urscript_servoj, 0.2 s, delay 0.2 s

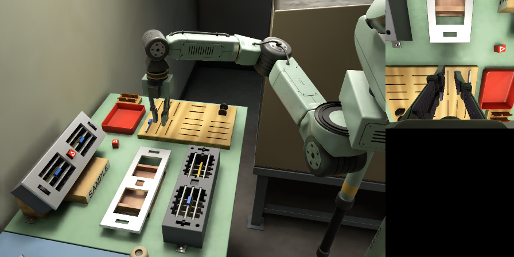R joints 67 104 -78 93 106 -99 -61, 722 -163 88, 2 2 -100, 100 0 2, 19. Torso joints 585. Base. Camera 428 666 706, 18 -78 -61, -98 -21 -2
servoj([1.1709, 1.8211, -1.3678, 1.6217, 1.8414, -1.7320, -1.0688])
rq_move(215)
set_torso([0.585])
set_base([0.000, 0.000, 0.0000])

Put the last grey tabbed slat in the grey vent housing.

servoj([1.0516, 1.7905, -1.4583, 1.2950, 1.7542, -1.7323, -1.2997])
set_torso([0.584])
set_base([0.000, 0.000, -0.0001])
